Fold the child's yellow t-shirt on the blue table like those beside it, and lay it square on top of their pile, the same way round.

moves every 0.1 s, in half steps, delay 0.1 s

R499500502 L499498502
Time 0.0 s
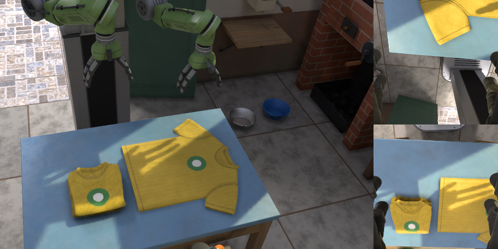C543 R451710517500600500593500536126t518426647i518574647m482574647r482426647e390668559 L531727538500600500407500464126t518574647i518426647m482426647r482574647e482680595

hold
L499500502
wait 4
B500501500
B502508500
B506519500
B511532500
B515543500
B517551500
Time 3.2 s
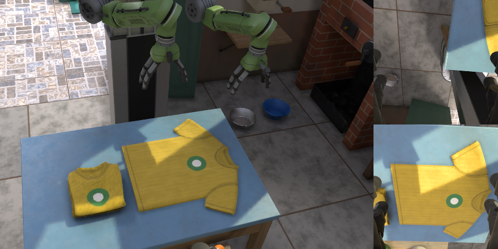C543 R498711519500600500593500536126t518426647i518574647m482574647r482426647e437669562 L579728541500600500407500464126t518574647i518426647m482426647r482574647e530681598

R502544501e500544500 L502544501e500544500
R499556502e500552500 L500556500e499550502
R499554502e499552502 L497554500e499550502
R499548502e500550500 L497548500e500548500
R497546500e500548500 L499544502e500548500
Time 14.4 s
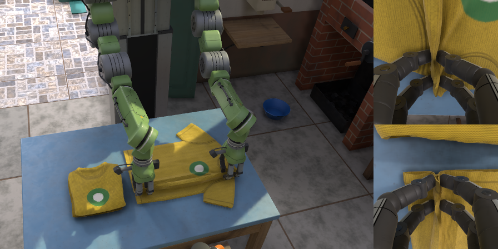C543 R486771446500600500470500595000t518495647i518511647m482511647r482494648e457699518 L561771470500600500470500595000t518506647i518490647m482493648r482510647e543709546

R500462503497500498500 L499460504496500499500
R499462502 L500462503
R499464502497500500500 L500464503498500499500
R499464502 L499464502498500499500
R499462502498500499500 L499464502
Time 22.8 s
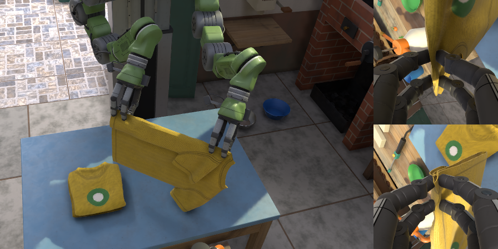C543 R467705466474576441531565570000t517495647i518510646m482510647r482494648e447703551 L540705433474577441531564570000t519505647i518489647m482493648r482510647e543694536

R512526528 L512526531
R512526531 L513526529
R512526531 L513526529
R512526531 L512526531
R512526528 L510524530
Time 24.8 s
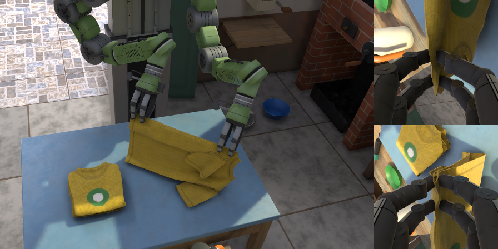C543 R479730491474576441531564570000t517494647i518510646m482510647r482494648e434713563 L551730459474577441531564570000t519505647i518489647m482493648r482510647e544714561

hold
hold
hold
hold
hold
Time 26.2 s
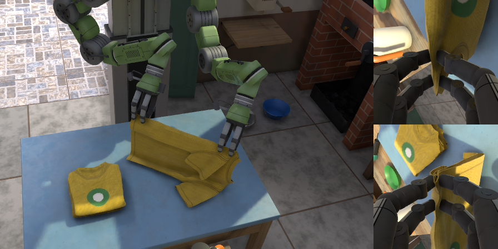C543 R480732492474576441531564570000t517494647i518510646m482510647r482494648e433713564 L552732460474577441531564570000t519505647i518489647m482493648r482510647e544715563

R511522525 L510522527
R510522524498500499500 L511522525499500502500
R510524524497500500500 L510524524
R508524526 L510524527
R510524527 L508524526497500500500
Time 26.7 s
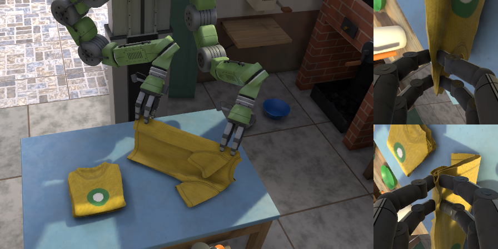C543 R482738498473575440531566569000t517494647i518510646m482510647r482494648e431714564 L555738466473576440530565569000t519505647i518489647m482493648r482510647e543719570

R510524527 L510522524
R510524524 L511524525
R510524524497500500500 L510522524
R508524526 L508524526
R508524526 L508524526497500500500
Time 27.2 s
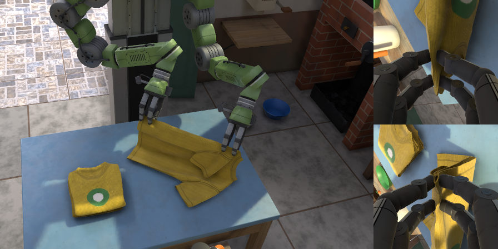C543 R485745505473575439530567568000t517494647i518510646m482510647r482494648e430716563 L558745473473575439530566569000t519505647i518489647m482493648r482510647e542722576

R510524524497500500500 L508524526
R510524524 L511522525496500502500
R508524526499500502500 L510524524
R508524526499500502500 L510526524497502500500
R510526524497500500500 L510524524497502500500
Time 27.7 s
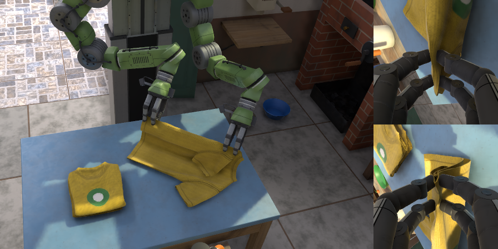C543 R488751511472573437529568567000t517494647i518510646m482510647r482494648e430717561 L560751479472573438529568567000t519505647i518489647m482493648r482510647e540724582

R510526524497500500500 L510524524497500500500
R508524526497500500500 L510524524497500500500
R508524526497500500500 L508524526496500502500
R510524524497500500500 L508524526496500502500
R510524524497500500500 L508524526497500500500
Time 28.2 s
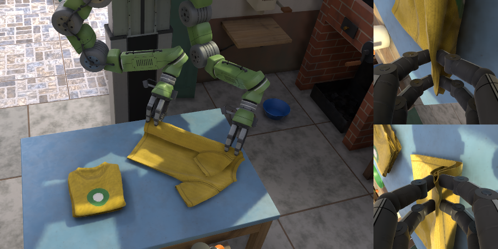C543 R490758517472571435529571565000t517494647i518510646m482510647r482494648e432719560 L563758485471571436529570565000t519505647i518489647m482493648r482510647e538726587

R510524524497500500500 L510524524497500500500
R508524526 L510524524497500500500
R508524526497500500500 L510524524497500500500
R508524526 L510524524497500500500
R510524524499500502500 L508524526497500500500
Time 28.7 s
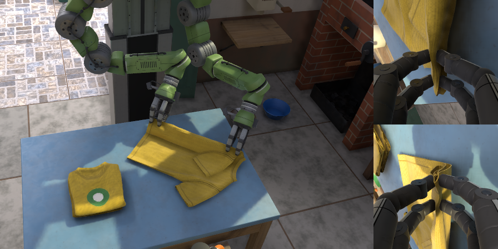C543 R493764523471569434528573563000t517494647i518510646m482510647r482494648e435720560 L566764491471569434528572563000t519505647i518489647m482493648r482510647e535727592

R510522524499500502500 L510522524497500500500
R508520523497500500500 L508518523497500500500
R506516519 L506514519497500500500
R503512512 L502512514
R500506507 L503506507
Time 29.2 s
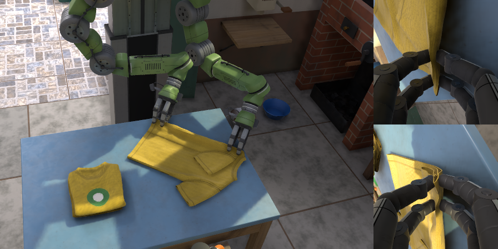C543 R496770529470567432527574561000t517494647i518510646m482510647r482494648e439722560 L568770497470567432527574562000t519505647i518489647m482493648r482510647e533728594

hold
hold
hold
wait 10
R498498499t501528481i500460473m500459471r500541469 Lt499472481i500540471m500541469r500461472
Rt501510492i500480488m500479487r500520486 L497498500t500490492i500521487m500520486r500481488
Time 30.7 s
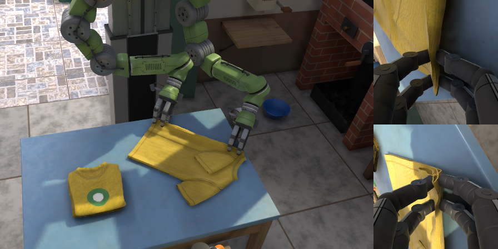C543 R496771530470567432527574562000t517494647i518510646m482510647r482494648e439722560 L569771497470567432527574561000t519505647i518489647m482493648r482510647e533728594

R498496499t501488498i500506498m500505497r500491497 L498496499t500512499i500495497m500492497r500506498
R498494499t501481500i500517501m500516500r500480499 L498494499t500520500i500485499m500481499r500516500
R498494499t501480501i500521502m500519501r500478500 L498492499t499521501i500481501m500479500r500519501
R497494500t500488501i500515502m500514502r500484501 L497492500t500512501i500486502m500484501r500514502
R497494500t500497500i500505500m500505500r500495500 L497492500t500503501i500495501m500494501r500506501
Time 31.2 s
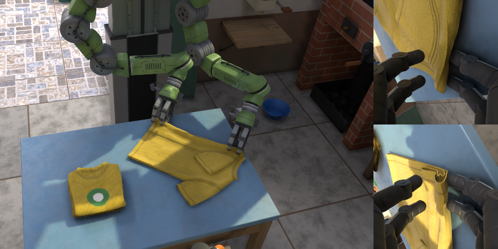C543 R496770529470567432527574562033t518474647i518524646m482524646r482476646e439722560 L569770497470567432528574561034t518526646i518476646m482476646r482524646e533728594

R498496503499500502500i500502500m500502500 L499494502m500500501
R501496506 L503496507t500497499i500506499m500506499r500494499
R503496512i500499500m500499500 L503496512t500491497i500514496m500514496r500485496
R507496517m500499500 L507494517t500491497i500514496m500514496r500485496
R508494523 L509492521t500495499i500507498m500507498r500492498
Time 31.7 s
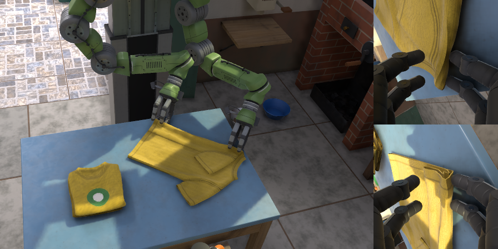C543 R496769531470567432527574561037t518474646i518527646m482527646r482474646e439721560 L569769499470567432527574561024t519521645i518482644m482481645r482518645e533728595

R510490527502500497500 L508490526503500500500t500499501i500501501m500501501r500499501
R510488527505500496500 L508490526506500499500t500506502i500489503m500489503r500511503
R508484520510500497500 L508484520508500496500t500508502i500488503m500488503r500513503
R505478514514500495500 L505478514512500494500m500491502r500510502
R503472510515500493500 L503472510515500493500
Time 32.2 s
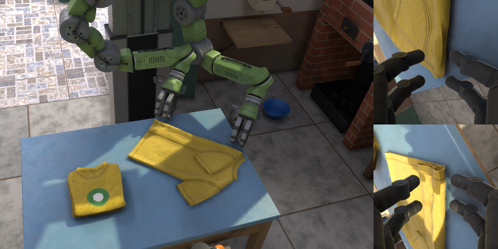C543 R499766537471571435528571565036t518474646i518526646m482526646r482474646e442718561 L572766504471571435529571565032t519524646i518477646m482476646r482523646e532727596

R501470506516500492500 L500468507517500493500
R499468502517502493500 L499466502517500493500
R498468499517502493500 L498466499517500493500
R497468498517500493500 L498466496517500493500
R496470495517500493500 L496468495519500491500
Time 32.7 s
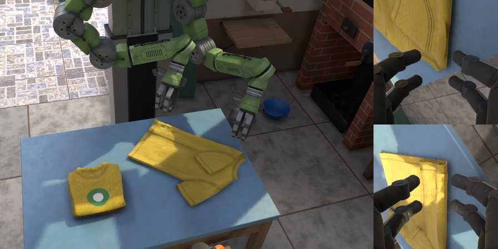C543 R500758538476582447533558575036t518474646i518526646m482526646r482474646e439714560 L572758506476581447533558574036t519526647i518474646m482475647r482525647e534725593

R494472491517500493500 L494470491517500493500
R493474490515500493500 L493474490515500493500
R494478491512500494500 L494478491512502494500
R496484492508500496500 L496484492509502494500
hold
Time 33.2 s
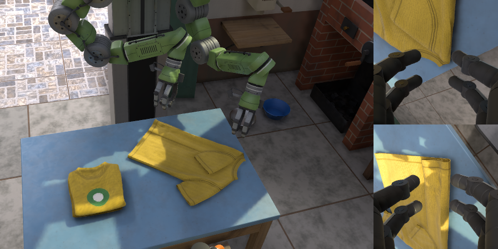C543 R499752536482589459536545582036t518474646i518526646m482526646r482474646e435712560 L571752504482589459536545581036t519526647i518474646m482475647r482525647e538721588

R497496500 L498496499
L499498502
R499500502
R498500499t500502500i500498500m500498500r500502500 L497498500
R494496491503500500500t500503499i500495499m500495499r500504499 L490492490503502500500
R488490479507500497500t500513496i500482494m500482494r500518495e488494503 L483488475507506497500
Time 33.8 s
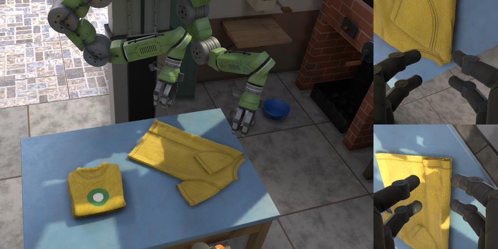C543 R498751535482590460536544582036t518474646i518526646m482526646r482474646e435712560 L571751503482590460537544582036t519526647i518474646m482475647r482525647e539721586

R481484464508500496500t500501500i500499500m500499500r500500501e483492507 L472482460509508494500e509492481
R477482454509500494500t500508498i500489497m500489497r500511497e483498510 L465478450510510493500e515486449
R474484447512500494500t500495502i500508503m500508503r500493502e486502512 L458478442513514492500e516482437
R474482444514500495500r500495502 L455476435513516492500e512474429
R472484443512500494500 L453480436513514492500e506468430
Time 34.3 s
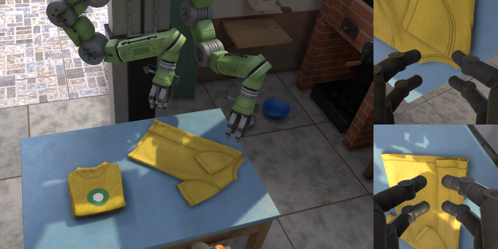C543 R494748526486593467538536586017t518482645i518515644m482515644r482484644e431711562 L564747493484594469545535582036t519526647i518474646m482475647r482525647e542717576

R474488444512500494500t500498501r500497501 L451484438513514492500
R473490446512500494500 L451488438513516492500
R474492447511500495500 L451492438513516492500
R474496447511500495500 L451496438510516493500
R476500448512500494500 L450500439509518491500
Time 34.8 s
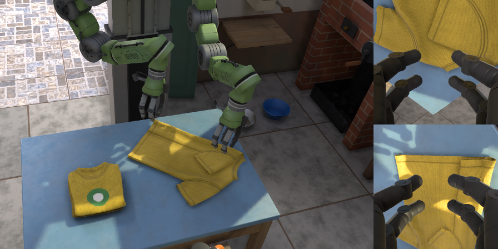C543 R487745511491597479539523589030t518477647i518523646m482523646r482477647e433711564 L552744476487598483559521578036t519526647i518474646m482475647r482525647e542708557

R476502448512500494500 L449502441507520490500
R478502449512500494500 L449504441507522490500
R478504449511500495500 L449506441507522490500
R478506452511500495500e523486472 L448508442507520490500e485480462
R479508455511500495500e518484471 L448510445506518492500e473466436
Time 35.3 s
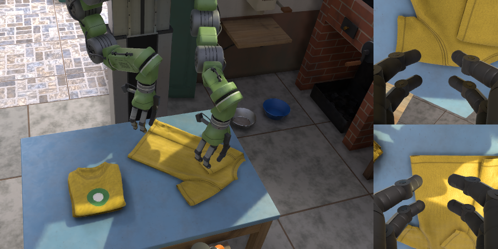C543 R482746497496599491540510591030t518477647i518523646m482523646r482477647e440710560 L539745460494600494573509568036t519526647i518474646m482475647r482525647e536699539

R479510460511500495500 L453512449506518492500e472456440
R485508467508500496500 L462510460505514494500
R489506477505500496500 L474510474504510495500
R495502489 L487504488
L497500498498502499500
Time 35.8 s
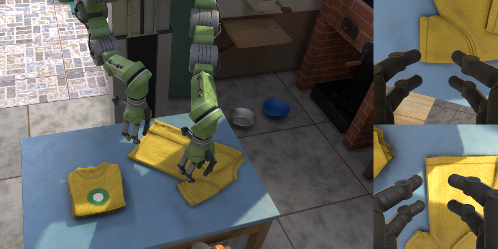C543 R477748487500600500540500592030t518477647i518523646m482523646r482477647e443708553 L528748448500600501582500557036t519526647i518474646m482475647r482525647e530689525

hold
hold
hold
hold
R499504502 L500502503
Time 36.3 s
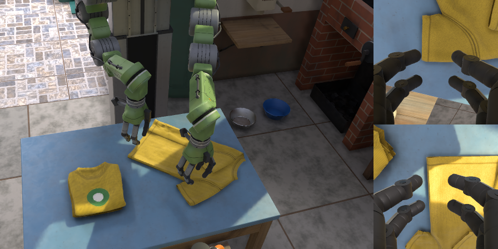C543 R477748487500600500540500592030t518477647i518523646m482523646r482477647e443708553 L527749447500600500583500556036t519526647i518474646m482475647r482525647e530689524

R500516503e502516497 L500516503e501516498
R500534503e502534497 L500534503e501534498
R500548503e502546497 L500546503e501546498
R500550503e501550498 L500550503e501546498
R500548503e501548498 L500548503e501546498
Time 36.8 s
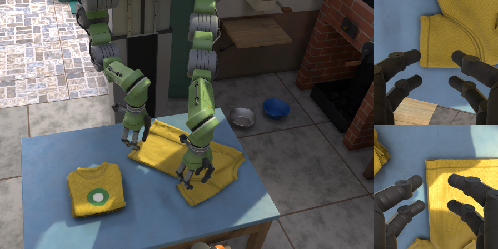C543 R477757487500600500540500592030t518477647i518523646m482523646r482477647e443714553 L528757447500600500583500556036t519526647i518474646m482475647r482525647e530695524

R499538502e502542497 L500538503e501544498
R499522502e504528495 L499520502e501528498
hold
hold
hold
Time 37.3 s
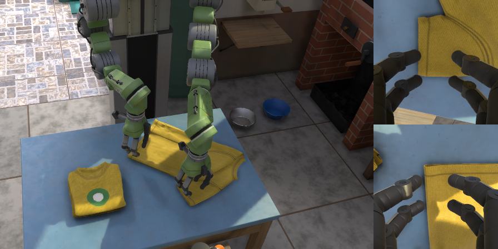C543 R477763487500600500540500592030t518477647i518523646m482523646r482477647e443723553 L527763447500600500583500556036t519526647i518474646m482475647r482525647e530704524

hold
hold
R502504501 L500502503
R500508503 L500506503
R502512504 L502512501
R502516504 L502516501
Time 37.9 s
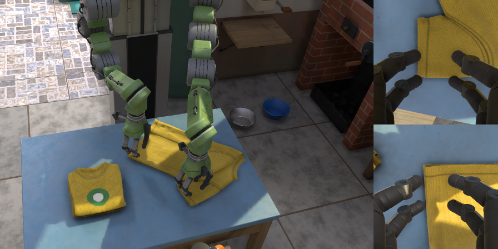C543 R477765487500600500540500592030t518477647i518523646m482523646r482477647e443723553 L527765447500600500583500556036t519526647i518474646m482475647r482525647e530704524

R500518503500502500500 L502518501
R500520503 L502518501
R502520501 L502518501
R502520501 L502520501
R502518504 L502518501499500502500
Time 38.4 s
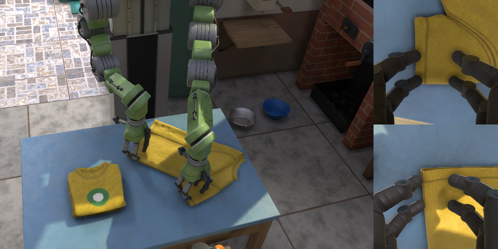C543 R477770487500600500541500591030t518477647i518523646m482523646r482477647e443726554 L528770446500600500583500556036t519526647i518474646m482475647r482525647e530705524

R502518504 L503518502
R500514503 L502512501
R500510503 L500508503
L500504503
L500504503m500499500
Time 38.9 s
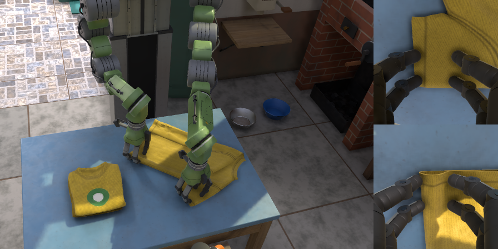C543 R478773487500600500541500591030t518477647i518522646m482523646r482477647e443728554 L528773446500600500583500556036t519526647i518474646m482475647r482526647e530705524

hold
Lr500501500
Rt500503500i500499501m500498501r500503500 Lt500497500i500502500m500502500r500497500
R500504503t500505500i500496501m500496501r500505500 L502504504t500495500i500504500m500504500r500495500
R501504506t500505500r500505500 L505504506i500504500m500504500
R501504508t500505500i500495500m500495500r500505500 L507504507t500495500i500504500m500504500r500495500
R501504508500500503500t500505500i500495500m500494500r500505500 L505504506t500495500i500504500m500504500r500495500
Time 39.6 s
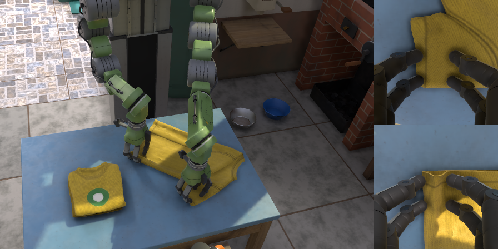C543 R478773487501600500541500591023t518481647i518520647m482520647r482481647e443728554 L528773446500600499583501556029t519522647i518477646m482477646r482522646e530705524

R503504507t500505500i500495500m500495500r500505500 L505502506t500495500i500504500m500504500r500496500
R501504506t500505500i500496500m500495500r500505500 L507504507t500495500i500504500m500504500r500496500
R500504507t500505500i500496500m500495500r500505500 L507504507t500495500i500504500m500504500r500496500
R501504508t500505500i500496500m500496500r500505500 L507502507t500495500i500504500m500504500r500496500
R503504507t500505500i500496501m500496501r500505500 L507502507t500495500i500504500m500504500r500496500
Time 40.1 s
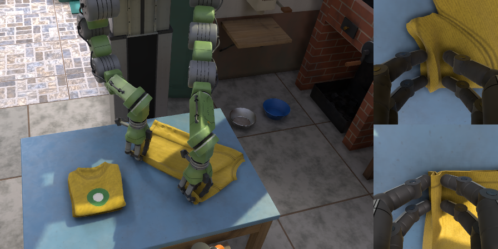C543 R478773489500600500541500591008t518489647i518513646m482512646r482488647e443728555 L530773447500600499583501556017t519515646i518483646m482483646r482516646e531706525

R503504507t500505500i500496501m500496501r500506500 L505502506t500495500i500504500m500504500r500496500
Rt500506499i500496500m500496500r500506499 L505504506t500495500i500504500m500504500r500496500
Rt500507499i500494500m500495500r500507499 L505504506t500495500i500504500m500504500r500496500
Rt500502499i500499500m500494500r500508499 Lt500495500i500504500m500504500r500496500
R499506504t500504498i500497499m500497499r500505498 Lt500495500i500504500m500505500r500495500
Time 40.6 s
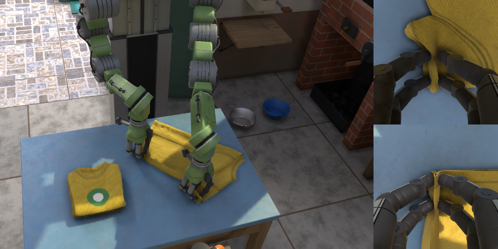C543 R479773490500600500541500591002t518492648i518510647m482509647r482491648e442728555 L531773448500600499583501556005t519508647i518487646m482487646r482511646e532707526

Rt500517491i500479489m500480489r500523488 L501504506t500495500i500505500m500505500r500495500
Rt500528484i500464478m500465477r500538475 Lt500494500m500506500r500494500
Rt500535477i500456467m500456466r500546464 Lt500498499i500507499m500507499r500493499
Li500502499m500507499r500492499
Lt500495498i500505498m500505498r500495498
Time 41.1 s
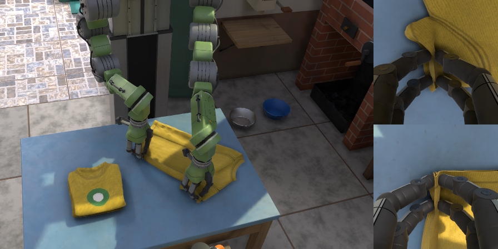C543 R479773490500600500541500591000t518494647i518510647m482508647r482492648e442728555 L531773448500600499583501556001t519505648i518488648m482490648r482507648e532708526

Lt500483492i500521490m500521489r500479488
L502506504t500472484i500536478m500536476r500464475
R499502502499500502500 L502500504500500500500t500466476i500545466m500545465r500456464
R498500503496500502500 L501494506497500500500
R499500504496500502500 L499488504492500501500i500545467m500544466
R499498504496500502500 L501486506492500501500
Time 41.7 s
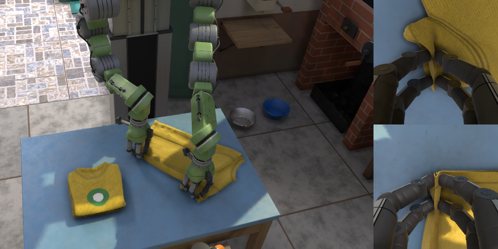C543 R479773490499600498541502591000t518494647i518510647m482508647r482492648e442728556 L531772449499600498583502556000t519503647i518488647m482490647r482506647e532709527

R501494506493500503500 L501482506490498500500
R501494506492500504500 L503480507489496502500
R499494504492500504500 L501480508489496502500
R502492504493500503500 L503480510489496502500
R502492504493500503500 L503480512489494502500
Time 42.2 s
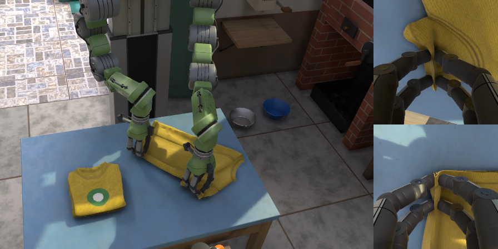C543 R479772490496600493541508591000t518494647i518510647m482508647r482492648e441729558 L532768449498599488581508558000t519503647i518488647m482490647r482506647e532714533

R501492506492500504500 L504478515486492502500
R503492507489500505500 L505478516486488502500
R504492508489500505500 L506478519486486502500
R503492510489500505500 L509478521486486502500
R503492510489500505500 L510478524486484502500
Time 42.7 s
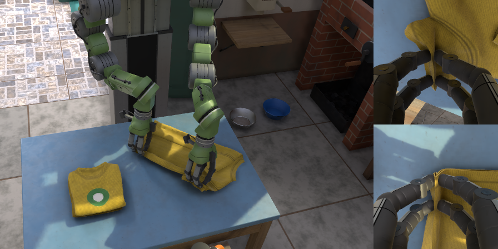C543 R479770491493599485540517590000t518494647i518510647m482508647r482492648e440729560 L533762453498597476575517564000t519503647i518488647m482490647r482506647e533721542

R504492508489500505500 L510478527486480502500
R503492510489500505500 L510480527488478503500
R503492510489500505500 L510482530488476503500
R505494511489500505500 L512484531488474503500
R505494511489500505500 L511486533488470503500
